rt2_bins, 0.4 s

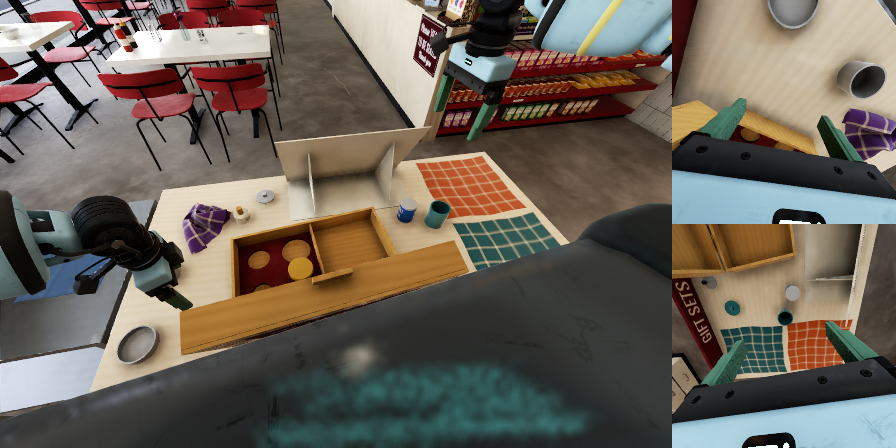R 501 -408 356, 0 1 -100, 100 1 0, 110. L 424 234 125, 1 0 -100, 96 27 1, 100. Base. Head -17 52. Camera 106 -22 621, 59 -18 -78, -30 -96 0

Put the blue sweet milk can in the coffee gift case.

0 128 128 128 128 128 128 0 108 178 113 129 128 128 23 128 128 128 128 128
